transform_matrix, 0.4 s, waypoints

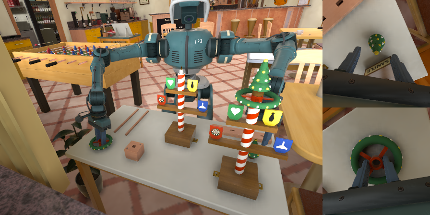R 570 -369 22, 16 -8 -99, -45 -89 0, 30. L 562 298 108, 0 0 -100, 86 52 -1, 65. Base. Camera 1142 64 550, -85 -19 -49, -19 98 -5
right matrix: 0.877 -0.454 0.155 0.570 -0.448 -0.891 -0.075 -0.369 0.173 -0.003 -0.985 0.022; gripper: 0.030
left matrix: -0.516 0.857 -0.004 0.562 0.857 0.516 -0.004 0.298 -0.001 -0.006 -1.000 0.108; gripper: 0.065
base: 0.000 0.000 0.000

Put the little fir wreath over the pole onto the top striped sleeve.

right matrix: 0.866 -0.479 0.148 0.564 -0.472 -0.878 -0.080 -0.350 0.168 -0.001 -0.986 0.076; gripper: 0.022
left matrix: -0.516 0.857 -0.004 0.562 0.857 0.516 -0.004 0.298 -0.002 -0.006 -1.000 0.108
